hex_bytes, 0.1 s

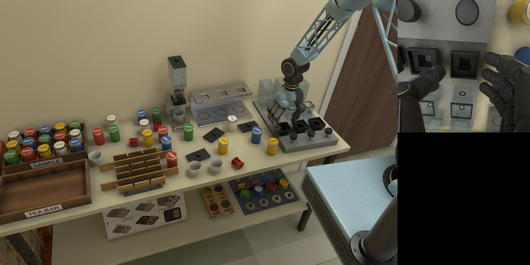R 401 876 1078, 5 100 0, -97 5 -23, 62, tips 0 -44 176, 30 42 178, 0 42 178, -30 42 178. Base. Camera 962, 1 66 75, 100 -1 0

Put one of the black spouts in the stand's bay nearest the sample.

804807864800800800961800800800800800800800800800800800800800800800
